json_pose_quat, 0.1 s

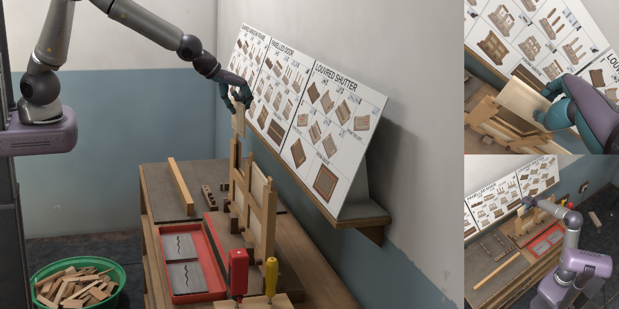R 624 -187 1205, 16 -10 -98, 99 0 16, 10, tips 16 37 124, 22 61 124, 4 61 123, -10 40 66, -22 39 59. Camera 156 -1708 1653, 27 90 -35, 96 -28 3
{"arm": {"position": [0.624, -0.187, 1.205], "rotation": [0.093, 0.708, 0.699, 0.021], "gripper": 0.010, "thumb": [0.016, 0.037, 0.124], "index": [0.022, 0.061, 0.124], "middle": [0.004, 0.061, 0.123], "ring": [-0.010, 0.040, 0.066], "little": [-0.022, 0.039, 0.059]}}

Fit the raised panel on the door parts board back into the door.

{"arm": {"position": [0.635, -0.214, 1.197], "rotation": [0.095, 0.704, 0.704, 0.032], "gripper": 0.000, "thumb": [0.017, 0.051, 0.119], "index": [0.021, 0.055, 0.122], "middle": [0.004, 0.055, 0.120], "little": [-0.021, 0.039, 0.059]}}
